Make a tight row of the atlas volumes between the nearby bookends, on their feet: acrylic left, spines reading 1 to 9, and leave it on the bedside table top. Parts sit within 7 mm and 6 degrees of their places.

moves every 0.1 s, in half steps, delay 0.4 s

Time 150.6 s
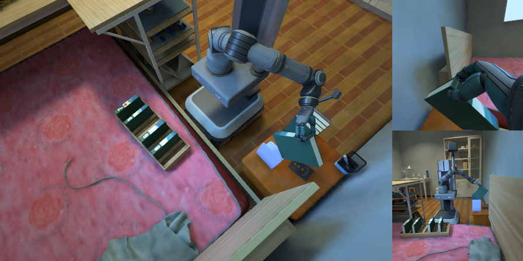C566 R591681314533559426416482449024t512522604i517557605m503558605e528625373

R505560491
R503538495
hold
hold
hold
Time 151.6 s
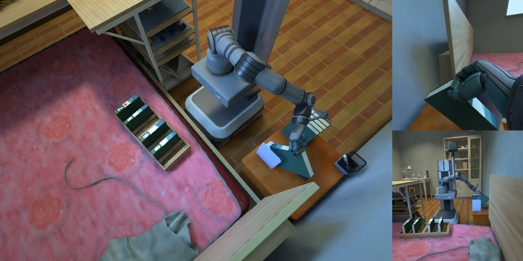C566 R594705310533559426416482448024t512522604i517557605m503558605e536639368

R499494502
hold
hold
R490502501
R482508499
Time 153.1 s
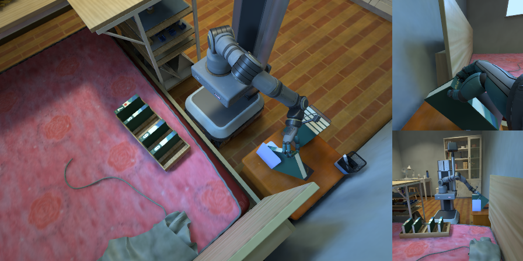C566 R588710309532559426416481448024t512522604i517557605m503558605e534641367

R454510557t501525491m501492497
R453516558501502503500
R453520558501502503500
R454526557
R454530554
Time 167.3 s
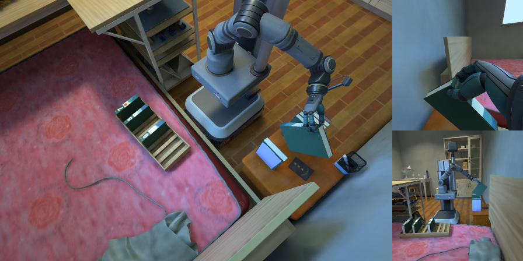C566 R596671320532559426416482449021t513522604i518556605m503556606e535612387

R509602485
R508582486
R505558491
R503536495
R501518498
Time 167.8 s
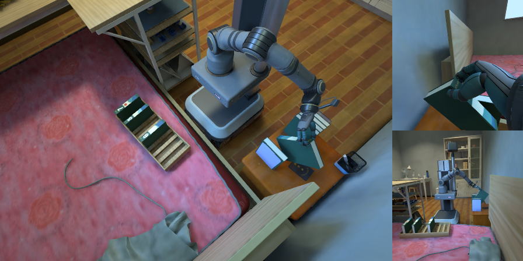C566 R599696315532559426416482449021t513522604i518556605m503556606e543628377

hold
hold
hold
hold
hold
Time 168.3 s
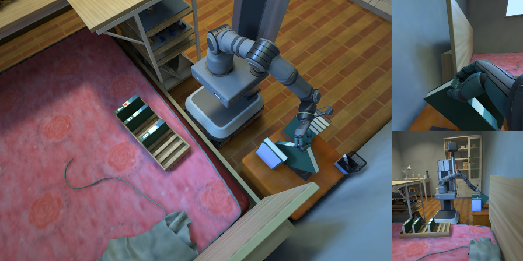C566 R600705314533559426416482448021t513522604i518556605m503556606e546634376

R495496501
R495494501
hold
hold
hold
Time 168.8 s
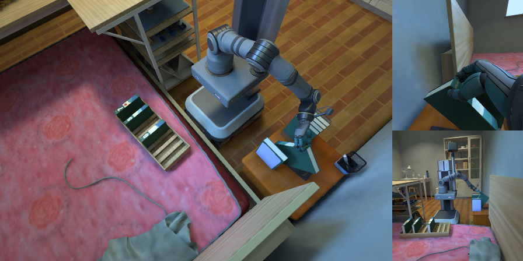C566 R600705314533559426416482448021t513522604i518556605m503556606e546634376

R492502502499500502500
R483508501498500503500
R474514501497500505500
R469516500496500507500
R471516501496500507500
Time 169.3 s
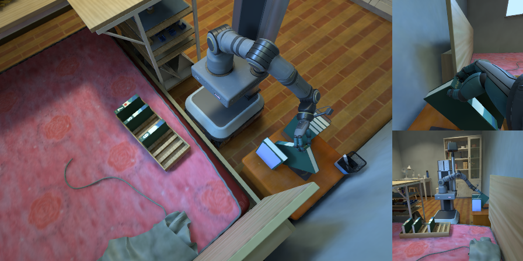C566 R599705314533559426416482448021t513522604i518556605m503556606e546634376

R474516501496500507500
R481516500
R487516502
R490514505
R487512513
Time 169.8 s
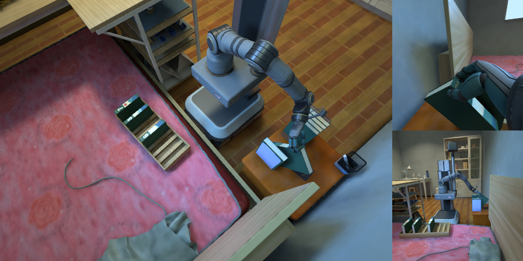C566 R594709314530559425417477449021t513522604i518556605m503556606e545634375

R477508531t500526490m501490496
R466506545499500502500
R457510556
R453514558
R452520557499502502500
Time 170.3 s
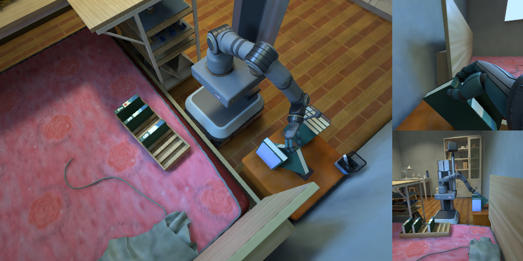C566 R591712316530558425417476449021t514522604i518556605m504556606e545635374

R452524557
R453530556500502504500
R455534552
R459534545
R466530538499502502500
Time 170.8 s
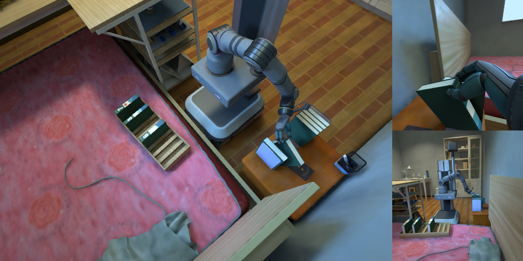C566 R582715328530558424417475449021t515522604i518556605m504556606e544632375

R477520526
R487510513t498526490
hold
hold
hold
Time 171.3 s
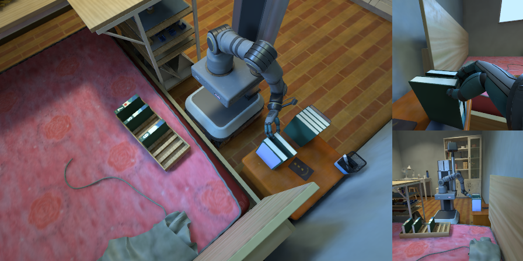C566 R575721337529558423418474450021t515522604i518556605m504556606e545635374

R500502500500502500500t498520493i499487496m500493497
R501502503500504500500t499507498i500495499m500497499
R501502505500508500500t500499500i500501500m500501500
R502500508500512500500t500499500i500501500m500501500
R498494511498524496500t500499500i500502500m500502500
R493486512496534495500t500498500i500502500m500502500
R486484508494534494500t500496500i500504500m500504500
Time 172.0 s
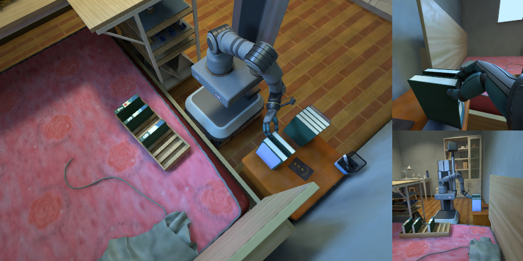C566 R574721338528557423417474451023t514521604i518557605m504557606e546636374

R481488500495526497500e505500503
R479492492t500498500i500501500e504492505
R477492488498506499500t499500500m500500499e500482507
R478484494
R480472502i500499500
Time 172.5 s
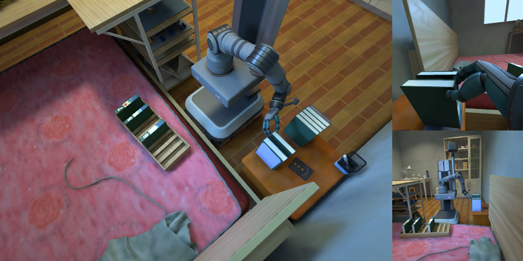C566 R573720339514555418409475468031t515518605i518561605m504561606e547638374

R482454510m499500500
R476444513500502500500t499501500
R451454501501508498500
R422472486501512498500
R393492469499518497500
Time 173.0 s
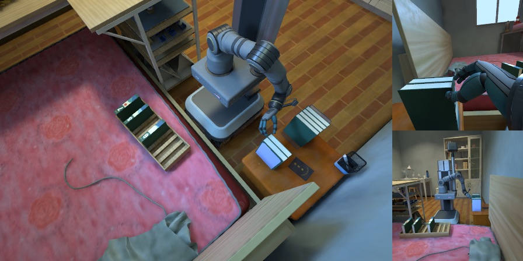C566 R569717338511554417407476472032t514517605i518561605m504561605e546633376

R376504458499520497500
R367510453500522496500
R364512454500522496500
R364514458500524496500
R363514460500524496500
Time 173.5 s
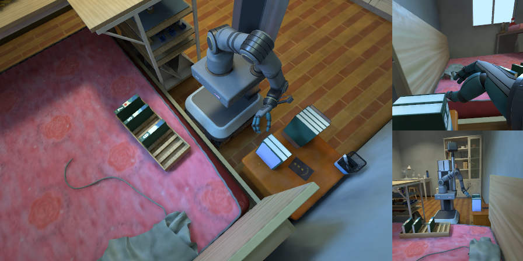C566 R555710336506555416405477478031t513518604i518561605m503562606e536625376

R363516464502524497500
R361516468502524497500
R360516477500524496500
R359514483500524496500
R358514492500524496500
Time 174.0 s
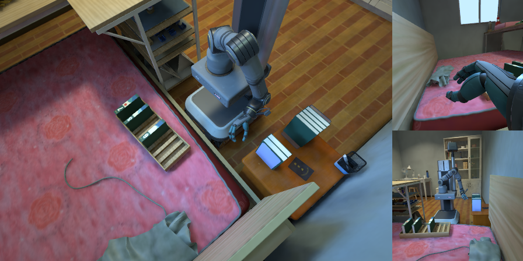C566 R527713327494555417402480494031t513518604i518561605m503562606e524623373

R358514499500524496500
R359516509500524496500
R360516519500524496500
R362516527502524497500
R365516535502524497500
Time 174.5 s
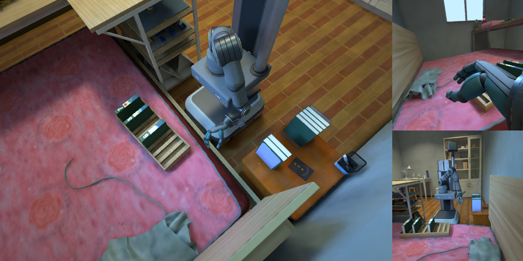C566 R497716322481556419402483511031t513518604i518561605m503562606e512623372

R367516544500524496500
R369516552500524496500
R372516561500524496500
R376516568500522496500
R380516575500522496500
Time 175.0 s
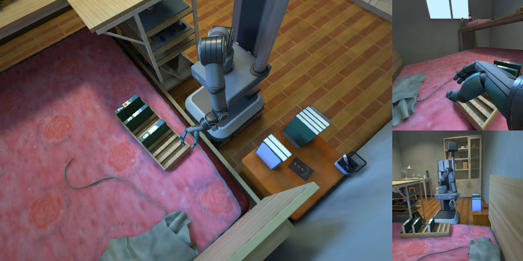C566 R468720327469557424405485527031t513518604i518561605m503562606e500624373

R383516579500522496500
R386516586502524497500
R388516587502524497500
R390518590502522497500
R392518591500522496500
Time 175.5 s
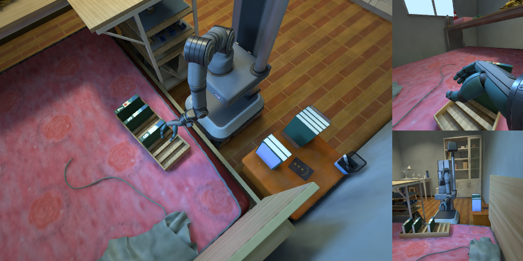C566 R441724340459558430410488542031t513518604i518561605m503562606e489625376

R393516592500522496500
R392516594500522496500e442518538
R392514594502520497500e443520541
R391516593500518496500
R392514591501518498500
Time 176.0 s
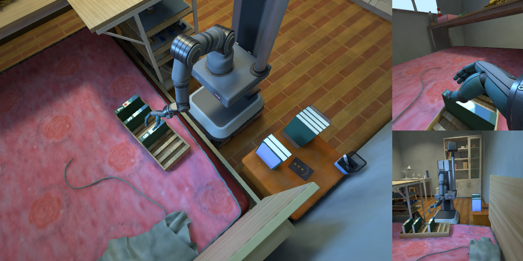C566 R417728358450560437418490557031t513518604i518561605m503562606e478629381

R392514591499518497500
R392512591501518498500
R390514590500516496500
R393516585502514497500
R396520576501514498500
